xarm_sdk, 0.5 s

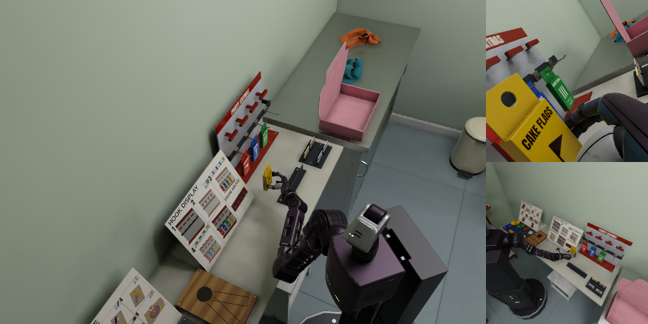R 115 -605 139, 69 -69 -23, -71 -70 0, 50, tips 13 9 105, 20 72 106, 6 72 105, -8 34 48, -18 35 43. Base. Camera 477 447 1527, -16 -64 -75, -95 30 -6
arm.set_servo_cartesian([114.6, -604.9, 138.7, 180.0, -77.0, -45.2])
arm.set_gripper_position(531)
arm.move_thumb(12.6, 8.6, 104.5)
arm.move_index(19.7, 71.5, 105.6)
arm.move_middle(5.7, 71.6, 105.2)
arm.move_ring(-8.2, 34.2, 47.9)
arm.move_little(-18.2, 34.5, 43.4)
base.move(0.0, 0.0, 0.0)

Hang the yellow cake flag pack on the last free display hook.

arm.set_servo_cartesian([114.0, -605.9, 138.2, 180.2, -77.0, -45.5])
arm.set_gripper_position(379)
arm.move_thumb(13.6, 24.3, 103.3)
arm.move_index(19.1, 63.1, 105.4)
arm.move_middle(5.5, 63.2, 104.1)
arm.move_ring(-8.2, 34.3, 47.7)
arm.move_little(-17.9, 34.0, 43.7)
base.move(-109.1, -107.5, 0.1)
